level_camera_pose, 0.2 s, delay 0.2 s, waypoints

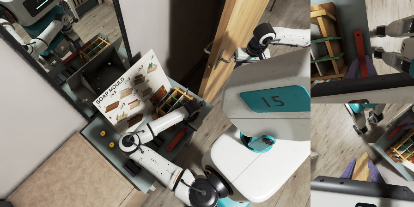R 377 771 543, 0 100 0, -99 0 11, 48. L 118 985 348, 0 100 0, 75 0 -66, 25. Base. Camera 1856, -5 89 46, 100 5 0
R594693386500600500401500511048 L529746337500600500575500434025 B500500500

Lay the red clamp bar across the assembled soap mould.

L528725344500600500575500433000 B499500500
